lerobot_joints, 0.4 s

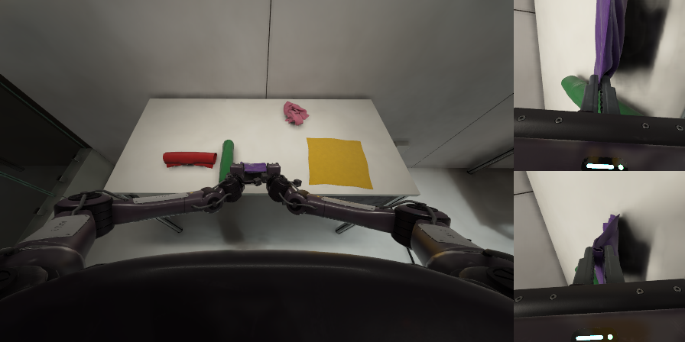R joints 35 32 -86 91 21 -48 -22, 548 -52 969, 78 13 -61, -62 0 -79, 13. L joints 42 35 -94 92 19 -49 -13, 547 65 968, 78 -12 -61, -62 0 -79, 3. Torso joints 945. Base. Head 0 58. Camera 125 0 1642, 53 0 -85, 0 -100 0
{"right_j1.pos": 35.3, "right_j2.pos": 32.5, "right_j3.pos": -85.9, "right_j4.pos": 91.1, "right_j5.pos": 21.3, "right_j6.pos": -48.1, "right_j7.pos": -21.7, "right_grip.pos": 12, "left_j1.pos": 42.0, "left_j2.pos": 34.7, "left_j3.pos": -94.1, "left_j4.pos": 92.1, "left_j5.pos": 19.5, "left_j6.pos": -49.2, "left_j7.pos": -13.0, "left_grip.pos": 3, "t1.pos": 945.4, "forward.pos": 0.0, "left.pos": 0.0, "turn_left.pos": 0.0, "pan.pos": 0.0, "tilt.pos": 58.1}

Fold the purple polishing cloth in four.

{"right_j1.pos": 34.2, "right_j2.pos": 32.4, "right_j3.pos": -87.7, "right_j4.pos": 91.0, "right_j5.pos": 23.8, "right_j6.pos": -47.9, "right_j7.pos": -22.4, "right_grip.pos": 0, "left_j1.pos": 42.0, "left_j2.pos": 34.4, "left_j3.pos": -96.9, "left_j4.pos": 92.0, "left_j5.pos": 21.9, "left_j6.pos": -49.9, "left_j7.pos": -12.5, "left_grip.pos": 0, "t1.pos": 943.5, "forward.pos": -0.1, "left.pos": 0.0, "turn_left.pos": 0.0, "pan.pos": 0.0, "tilt.pos": 58.0}
